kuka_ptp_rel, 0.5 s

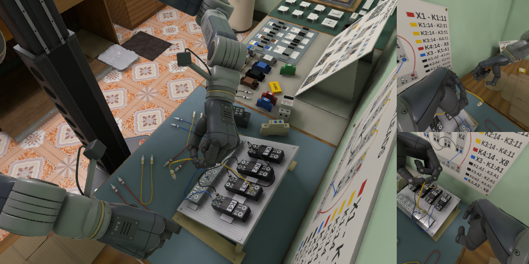R joints 54 55 -56 87 66 -76 7, 562 -232 202, -6 35 -94, 97 24 2, 10, tips 17 29 107, 18 64 108, 7 44 74, -10 40 66, -21 39 59. L joints 19 66 -68 75 83 -44 21, 565 -112 258, -19 -64 -74, -85 49 -21, 0, tips 18 -39 107, 19 -50 108, 6 -45 64, -10 -43 57, -22 -41 52. Torso joints 614. Base. Camera 746 -315 734, -37 46 -80, 82 58 -5

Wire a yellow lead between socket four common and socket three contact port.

R: PTP_REL {A1 3.45, A2 -12.02, A3 -6.64, A4 23.54, A5 -25.95, A6 4.32, A7 19.80}
R: GRIP(9.7)
L: PTP_REL {A1 -0.09, A2 0.01, A3 0.03, A4 -0.19, A5 0.08, A6 0.00, A7 -0.12}
